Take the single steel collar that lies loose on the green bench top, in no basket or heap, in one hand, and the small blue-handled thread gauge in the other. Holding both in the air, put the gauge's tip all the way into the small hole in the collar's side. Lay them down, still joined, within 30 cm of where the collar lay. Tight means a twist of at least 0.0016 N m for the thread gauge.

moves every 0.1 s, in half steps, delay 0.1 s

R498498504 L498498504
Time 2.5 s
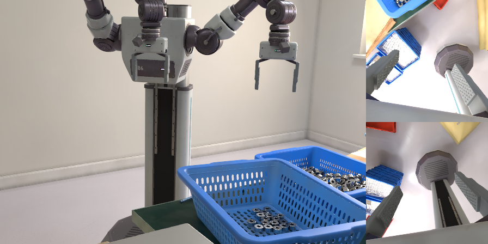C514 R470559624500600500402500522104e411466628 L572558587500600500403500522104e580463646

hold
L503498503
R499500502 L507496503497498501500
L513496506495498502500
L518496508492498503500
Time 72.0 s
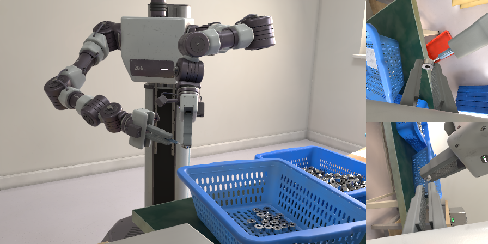C514 R496589540582514445507401485008e392571625 L504594533500588452497548588019e556514591

R499498502606518428500
R499498502606518428500e526530516
R497498501606518428500
R498498504606518428500
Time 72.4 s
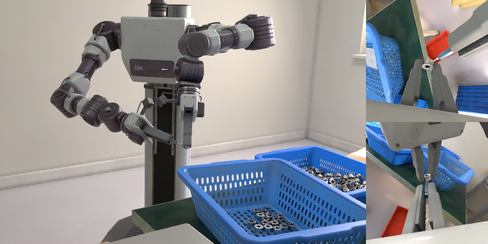C514 R496589540582514445460445426008e396579629 L504594533500588452497548588019e556514591

R498498504606518428500
R499498502603518429500
R499498502606518428500
R499498502606518428500
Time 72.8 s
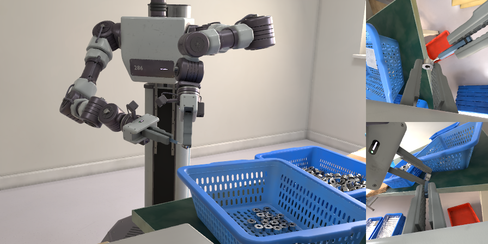C514 R495589540582514445443530423008e403586633 L504594533500588452497548588019e556514591

R498496504604518428500
R498496504604518428500
R499496502606518428500
R499496502584514443500e531506503
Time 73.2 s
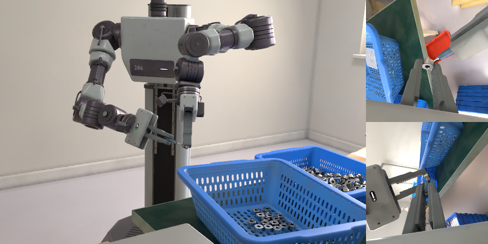C514 R495589540582514445469593478008e413590636 L504594533500588452497548588019e556514591

R499498502544508469500
hold
hold
R498496504498500499508
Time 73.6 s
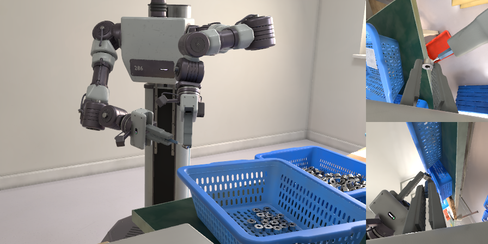C514 R496589540582514445494598516008e417592637 L504594533500588452497548588019e556514591

hold
hold
hold
R497498501494498504500
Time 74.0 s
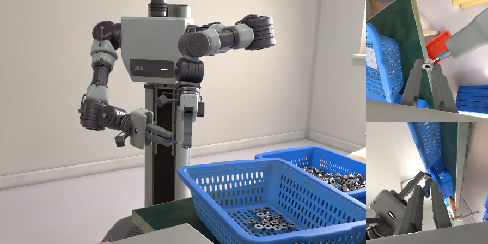C514 R496589540582514445494599516016e417592637 L504594533500588452497548588019e556514591

R497498501459492528500
R499498502422488553500
R498498504400484568500
R498496504395482570500
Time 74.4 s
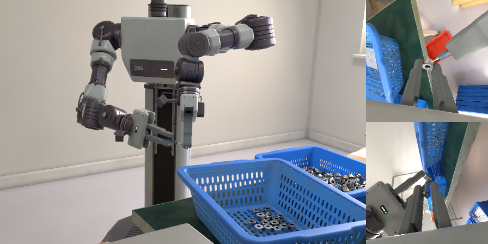C514 R496589540582514445476597489016e413591636 L504594533500588452497548588019e556514591

R498496504394482572500
R498498504392482573500
R498498504393482571500
R498498504394482572500
